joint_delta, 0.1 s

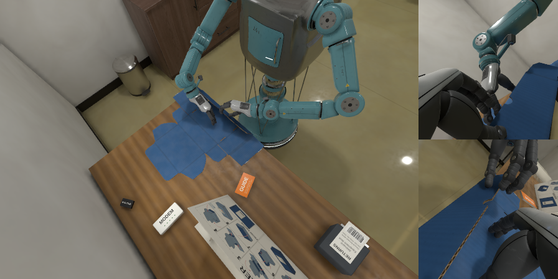R joints 48 14 -47 72 67 -70 -55, 502 -34 16, 1 2 -100, 5 100 2, 96, tips 15 -12 123, 21 106 124, 5 108 125. L joints 32 49 -63 110 19 -2 25, 445 63 74, 37 -52 -77, -45 62 -64, 33, tips 16 -24 124, 21 -72 126, 4 -72 126. Torso joints 303. Base. Camera 821 547 960, -21 -43 -88, -74 66 -14

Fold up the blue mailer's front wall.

R503496493491495494500500t501500500i500500500m503496500 L525488479463504521502496t496496499i500500500m500500500 B500500500
